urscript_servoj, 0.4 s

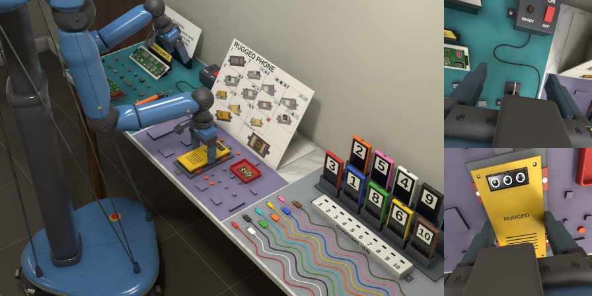R joints -10 -1 95 0 -95 -17, 427 -158 835, 0 0 -100, 45 -90 0, 79. L joints 9 -14 130 0 -96 18, 402 269 967, 34 6 -94, 45 -89 11, 94. Torso joints 768. Base. Camera 189 -1775 2235, 14 75 -65, 98 -18 0
servoj([-0.1659, -0.0127, 1.6660, -0.0026, -1.6557, -0.2958]) # right
rq_move(41) # right
servoj([0.1647, -0.2439, 2.2697, -0.0003, -1.6782, 0.3207]) # left
rq_move(0) # left
set_torso([0.768])
set_base([0.000, 0.000, 0.0000])

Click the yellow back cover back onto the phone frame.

servoj([-0.1637, 0.0023, 1.5860, -0.0011, -1.5941, -0.2975]) # right
rq_move(66) # right
servoj([0.1593, -0.2333, 2.2582, -0.0034, -1.6811, 0.3249]) # left
set_base([0.000, 0.000, 0.0001])
